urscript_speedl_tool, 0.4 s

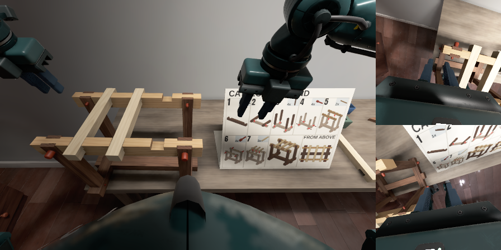R 151 252 269, -5 99 11, 99 6 -11, 40. L -350 230 336, 1 97 26, 100 -1 0, 26. Base. Head 0 48. Camera 1357, 0 74 67, 100 0 0

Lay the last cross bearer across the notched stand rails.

speedl(in_tool([0.041, 0.204, 0.035, 0.05, -0.13, -0.01]), a=5) # right
rq_move(163) # right
speedl(in_tool([0.000, 0.000, 0.000, 0.00, 0.00, 0.00]), a=5) # left
rq_move(193) # left
set_base([0.000, 0.000, 0.000])
set_head([0.00, 0.00])
